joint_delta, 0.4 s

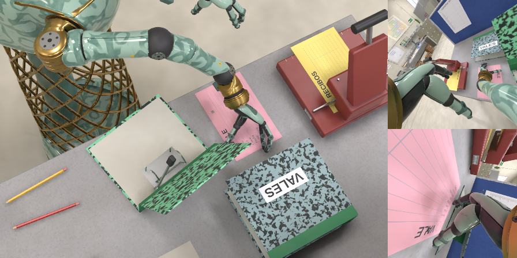R joints 102 -19 0 59 -83 -41 56, 551 -181 16, 7 -77 -64, 98 17 -10, 81, tips 13 -10 103, 17 87 105, 3 90 105. L joints 145 -1 77 66 112 86 -116, 402 -35 333, 0 0 -100, -100 0 0, 81, tips 13 10 103, 18 -89 104, 3 -89 105. Torso joints 687. Camera 503 -781 1565, -6 36 -93, 96 28 5

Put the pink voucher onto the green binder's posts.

R557481583630419439608500t500500500i504501500m500500500 L499499500497500500498500
